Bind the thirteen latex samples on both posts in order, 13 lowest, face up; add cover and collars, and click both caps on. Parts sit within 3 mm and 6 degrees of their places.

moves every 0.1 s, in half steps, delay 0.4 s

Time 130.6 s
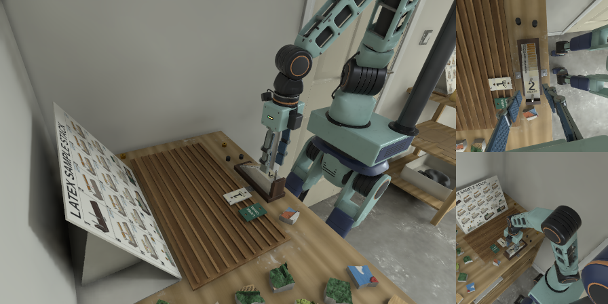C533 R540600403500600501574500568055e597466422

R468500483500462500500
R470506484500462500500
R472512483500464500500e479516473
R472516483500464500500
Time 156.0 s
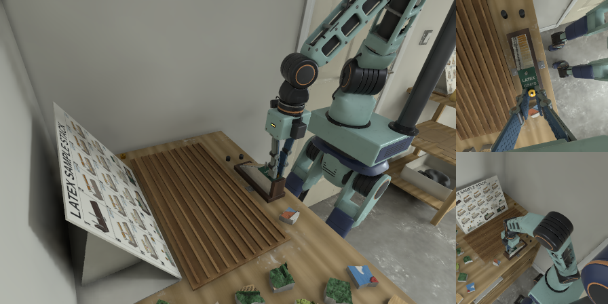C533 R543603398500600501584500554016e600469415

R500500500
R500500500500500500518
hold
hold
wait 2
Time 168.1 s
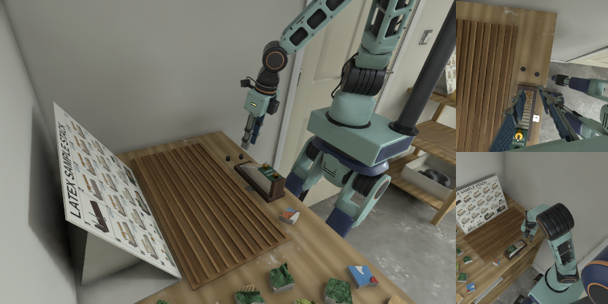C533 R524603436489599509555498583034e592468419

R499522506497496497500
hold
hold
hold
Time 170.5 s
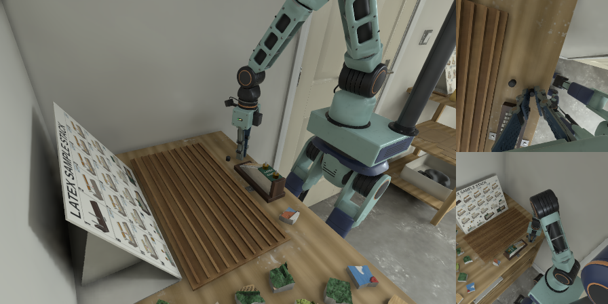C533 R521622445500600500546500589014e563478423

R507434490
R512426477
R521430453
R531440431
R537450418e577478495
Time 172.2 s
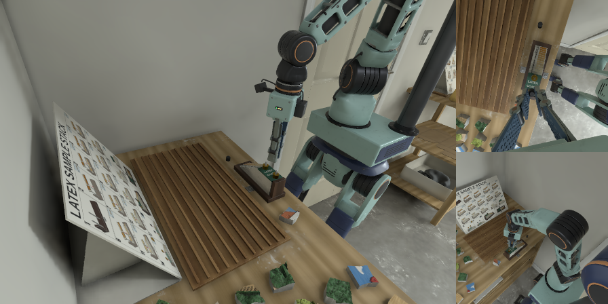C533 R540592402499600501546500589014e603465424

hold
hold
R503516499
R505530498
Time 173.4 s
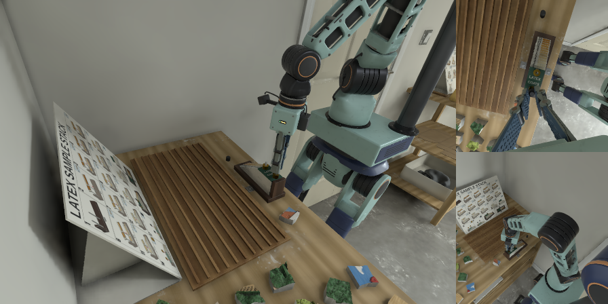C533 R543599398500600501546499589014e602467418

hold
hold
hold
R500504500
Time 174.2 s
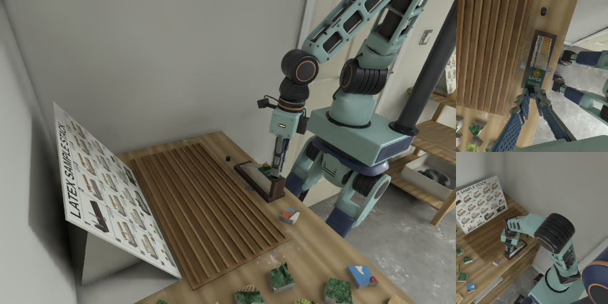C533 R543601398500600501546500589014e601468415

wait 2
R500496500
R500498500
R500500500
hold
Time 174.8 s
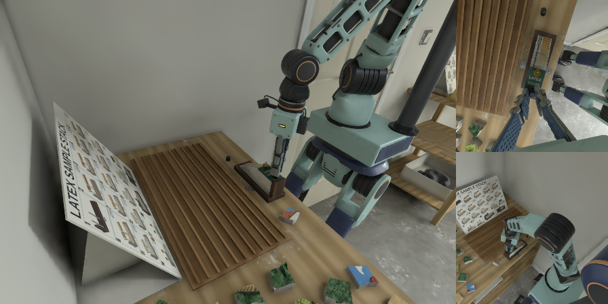C533 R543601398500600501546499589014e602468416

hold
R500500500500500500519
hold
hold
hold
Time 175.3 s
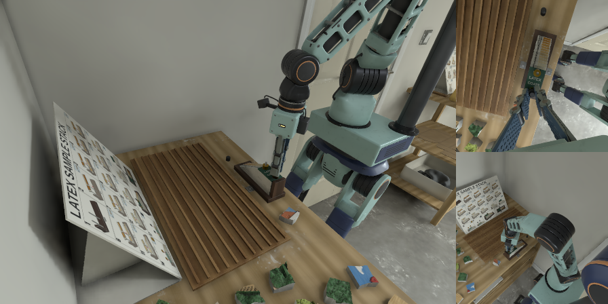C533 R543601398500600501546499589014e602468415

hold
hold
hold
hold
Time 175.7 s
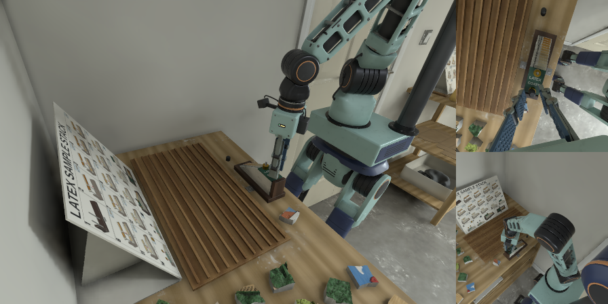C533 R543601398500600501546500589033e602468415

R497482503
R491464511500496500500
R474466534500484500500
R454480558501474498500
R440492574501470498500
R438502580500468500500
R439516578500468500500
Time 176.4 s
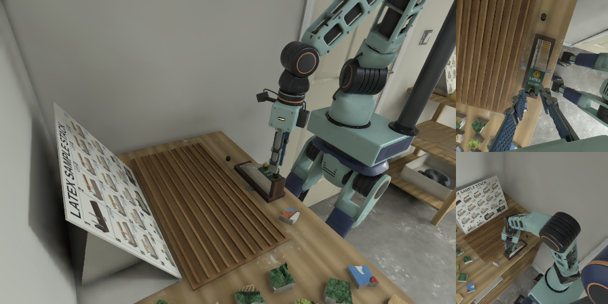C533 R541596400499600500543500590033e602467419

R440526576502468501500
R440534574502468501500e434522490
R442536570499468502500e430526495
R446540568499468502500
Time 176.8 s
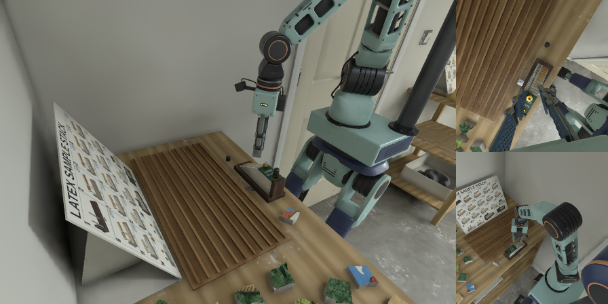C533 R528595416500600500521500598033e594466424

R451538559501472503500
R465538544501476503500
R478538530500480500500
R488534517500486500500
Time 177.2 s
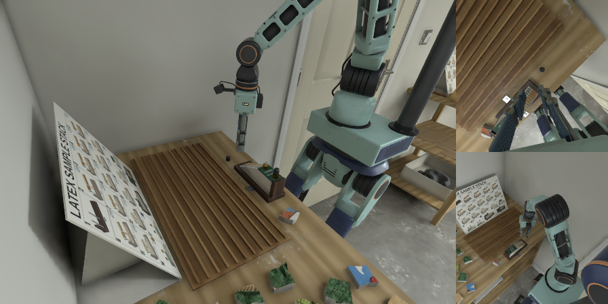C533 R515603431501600500497500600033e579470422

R495528506501492503500
R499516502501496503500
hold
hold
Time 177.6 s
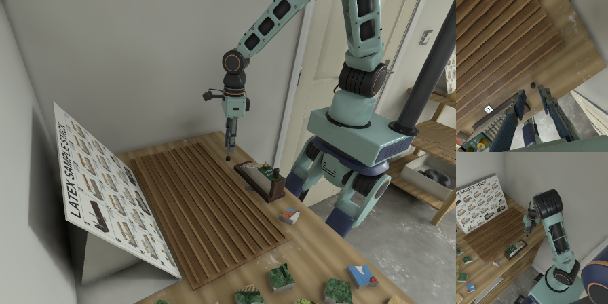C533 R509611440501600500480501598033e566476424

hold
R501512498
R502526501
R502534501
R499530502
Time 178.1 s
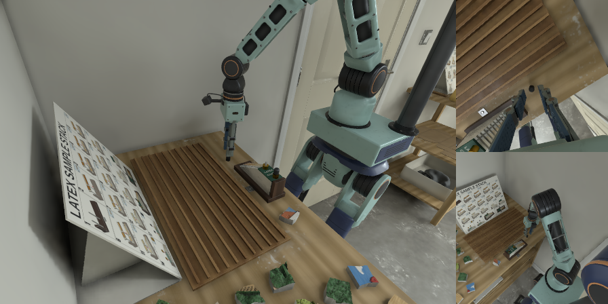C533 R508614440500600500478500597033e563477424

R500522500
R500510500
R501504498
hold
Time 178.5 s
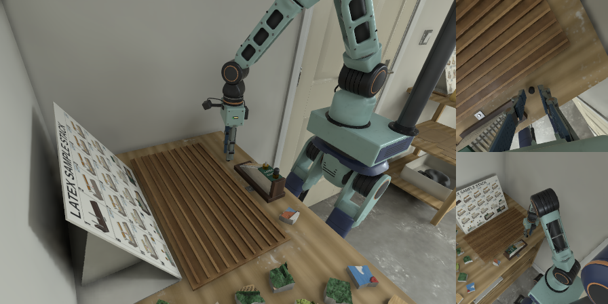C533 R508619440500600500478500598033e560480424

hold
R500500500500500500473
hold
hold
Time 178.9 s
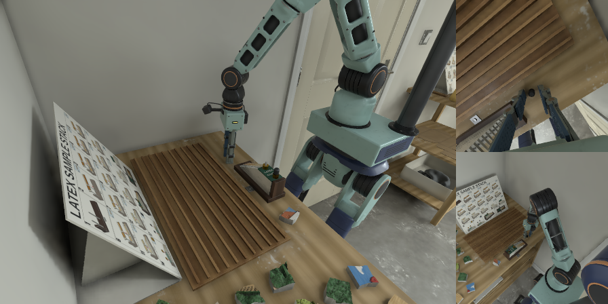C533 R508622440500600500478500598033e558481424

hold
hold
hold
hold
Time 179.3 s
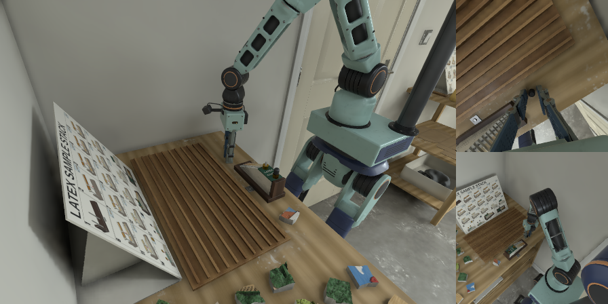C533 R508622440500600500478500598020e558481424

hold
R500478500
R501456498
R509434491
R519422478
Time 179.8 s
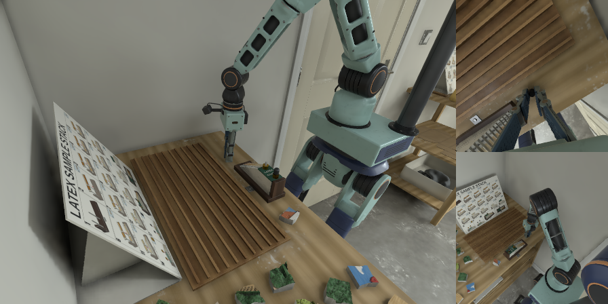C533 R508622440500600500478500598015e558481424

R535428456e579460496
R550444437e579466494
R557454427e579470500
R560458424e575472509
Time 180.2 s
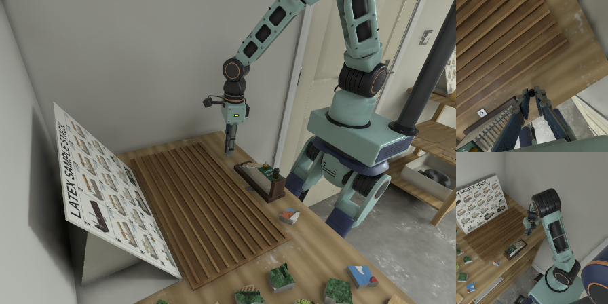C533 R509614439500600500478500598015e564477425

R557464427e563476515
R552472433e550482516
R544480445e537488515
R538484454e527490512
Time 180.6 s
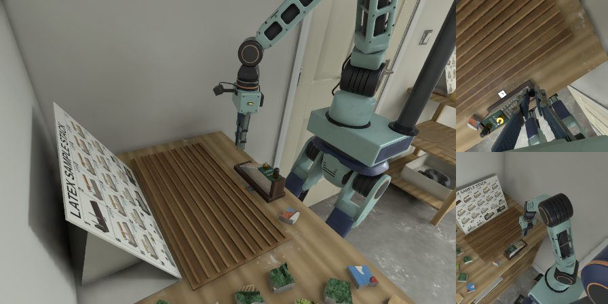C533 R519600428499600500478499598015e581468425

R526490466e518494508
R518494475e511496505
R510496487e505498502
R504498495
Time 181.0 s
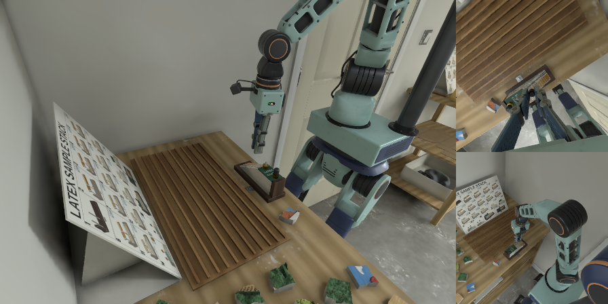C533 R529594415499600501478499597015e593464429

hold
hold
hold
R506516501
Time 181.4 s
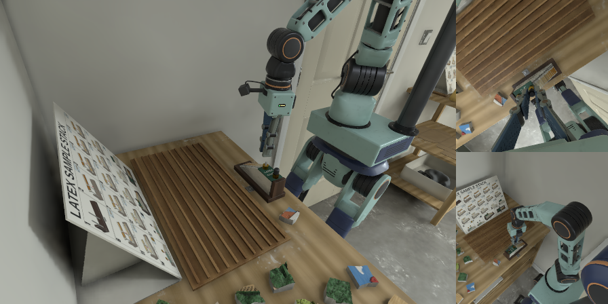C533 R534592408500600501478499597015e596463430

R511530500
R509530500
R504522500
R500518500
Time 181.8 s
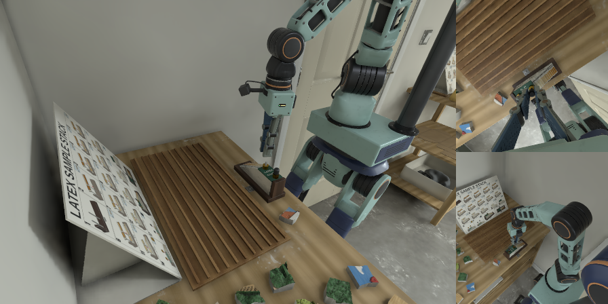C533 R535592408500600500478500597015e596463430

R500518500
R500518500
R500516500499500502500
R500514500
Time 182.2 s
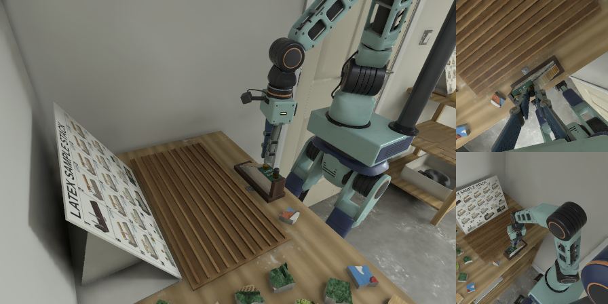C533 R536598408500600501478499598015e595465426

R500516500
hold
hold
hold
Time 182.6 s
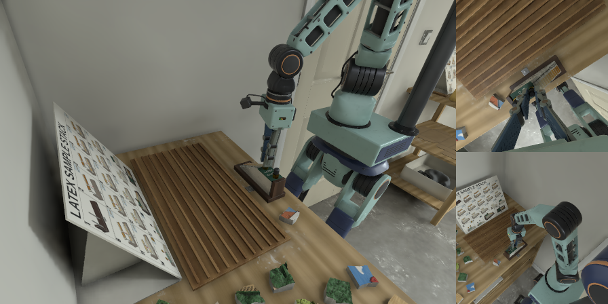C533 R536601408500600500478500598015e593466424

R500504500
R500496500
R500494500
R500492500
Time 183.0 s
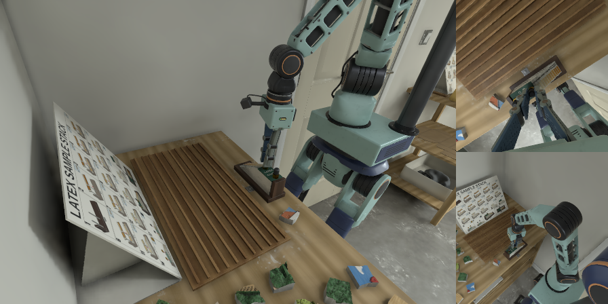C533 R536601408499600500478500597015e593466424

hold
hold
hold
R500496500
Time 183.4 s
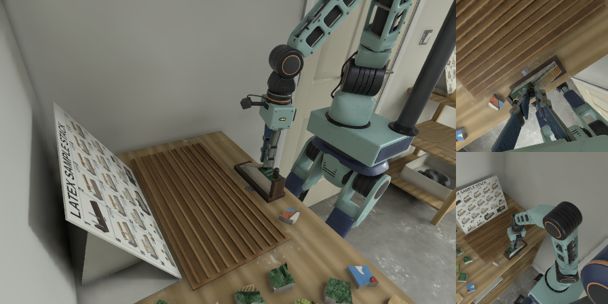C533 R536601408499600500478500597015e593466424

R500498500
hold
hold
hold
R500500500500500500519
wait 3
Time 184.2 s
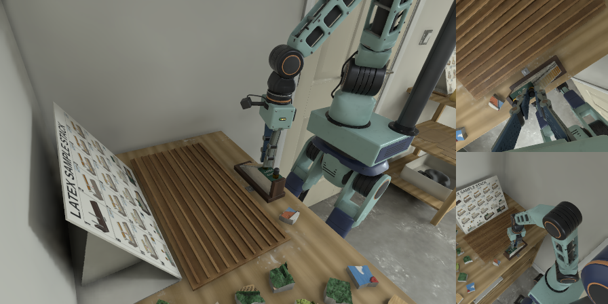C533 R536601408499600500478500597015e593466424

hold
hold
hold
hold
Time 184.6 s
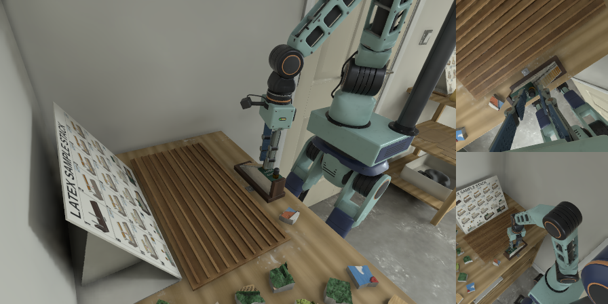C533 R536601408499600500478500597031e593466424

R502476501
R499452502500500500536
R496430509
R489422519
R477426538
R468438551
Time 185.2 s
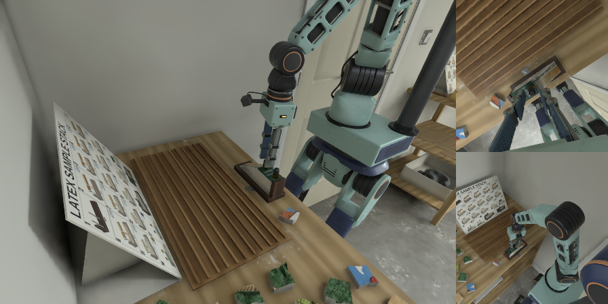C533 R536599408499600500478499597034e594465426

R468454551
R475468541
R485484524
R495494506
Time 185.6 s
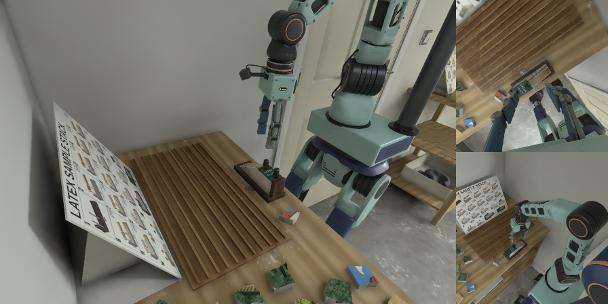C533 R533582414499600500478500597070e599460440

hold
hold
hold
hold
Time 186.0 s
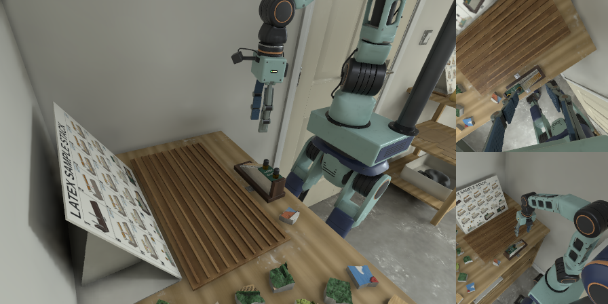C533 R528576421499600500478500597070e599460447

hold
hold
hold
hold
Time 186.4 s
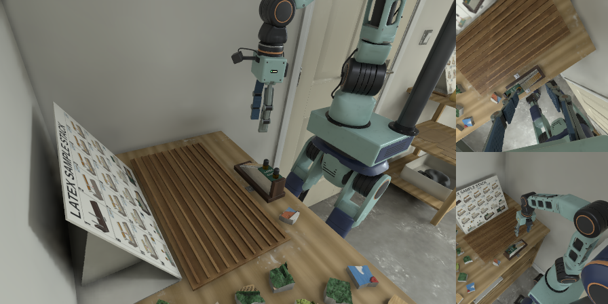C533 R528576421499600500478500597070e599460446

hold
hold
hold
hold
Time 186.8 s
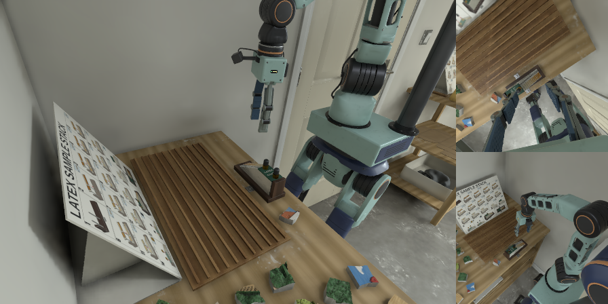C533 R528576421499600500478500597070e599460446

done
